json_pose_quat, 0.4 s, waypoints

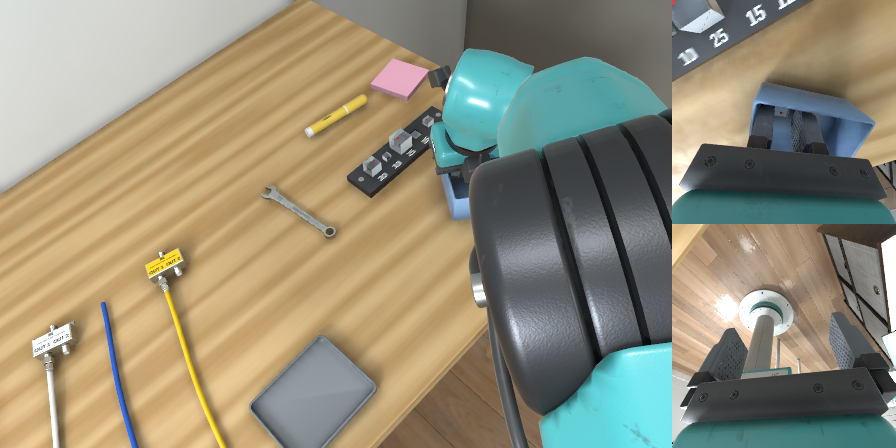R 561 -282 229, 0 0 -100, 0 -100 0, 94. L 801 -19 25, 25 -5 -97, -20 -98 0, 22. Camera 386 229 596, 57 -7 -82, -32 -94 -15
{"right": {"position": [0.561, -0.282, 0.229], "rotation": [0.000, -1.000, 0.000, 0.000], "gripper": 0.094}, "left": {"position": [0.801, -0.019, 0.025], "rotation": [0.014, 0.986, -0.101, 0.129], "gripper": 0.022}}

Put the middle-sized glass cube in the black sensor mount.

{"left": {"position": [0.799, -0.020, 0.025], "rotation": [0.007, 0.986, -0.102, 0.132], "gripper": 0.008}}
